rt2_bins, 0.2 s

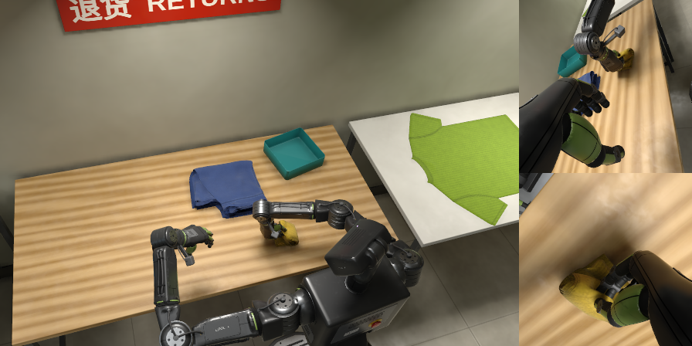R 471 -6 59, 5 -85 -53, -2 53 -85, 4, tips 16 39 123, 21 58 125, 4 58 124, -12 54 121, -28 56 109. L 385 375 262, 3 -8 -100, -34 93 -9, 59, tips 15 -10 125, 21 -84 125, 4 -84 125, -13 -85 121, -28 -87 110. Base. Camera -410 591 1673, 57 -30 -77, -38 -92 8

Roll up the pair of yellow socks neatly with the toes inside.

0 128 132 126 123 129 128 255 128 128 128 128 128 128 128 128 128 128 128 128 128 128 128 128 128 128 128 128 128 97 128 128 128 128 128 128 128 128 128 128 128 128 128 128 128 128 128 128
